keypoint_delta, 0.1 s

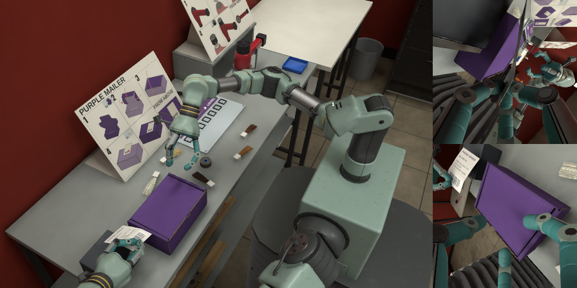R -124 880 815, -26 70 -66, 44 70 57, 53, tips 0 -35 146, 30 17 146, -30 17 147. L -214 911 548, 32 37 87, -75 -47 47, 0, tips 0 8 146, 7 -4 147, -7 -3 146. Base. Camera 1849, 0 70 71, 100 0 0

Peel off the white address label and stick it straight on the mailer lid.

R500500500498497497502503503t500500500i500500500m500500500 L534487553497512496503516490t500497498i494504497m505502497 B500500500
